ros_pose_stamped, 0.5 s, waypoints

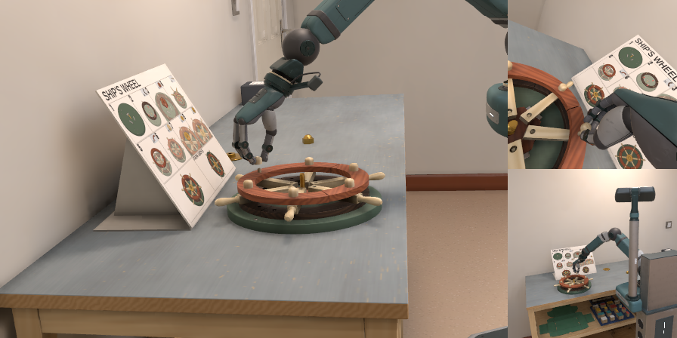R 634 351 92, 0 0 -100, 86 50 0, 10, tips 15 34 124, 24 61 125, 6 57 125. Base. Camera 341 1669 417, 22 -94 -25, -98 -21 -7
pose: {position: {x: 0.6343, y: 0.3509, z: 0.0917}, orientation: {x: -0.498, y: -0.867, z: 0.002, w: 0.001}}
gripper: {position: 0.0096}
thumb: {thumb_x: 0.0150, thumb_y: 0.0344, thumb_z: 0.1243}
index: {index_x: 0.0238, index_y: 0.0607, index_z: 0.1248}
middle: {middle_x: 0.0063, middle_y: 0.0574, middle_z: 0.1250}
base: {forward: 0.0000, left: 0.0000, turn_left: 0.000}

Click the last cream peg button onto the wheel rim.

pose: {position: {x: 0.6324, y: 0.3475, z: 0.0886}, orientation: {x: -0.500, y: -0.866, z: 0.002, w: -0.001}}
gripper: {position: 0.0000}
thumb: {thumb_x: 0.0154, thumb_y: 0.0435, thumb_z: 0.1218}
index: {index_x: 0.0229, index_y: 0.0561, index_z: 0.1233}
middle: {middle_x: 0.0059, middle_y: 0.0531, middle_z: 0.1230}
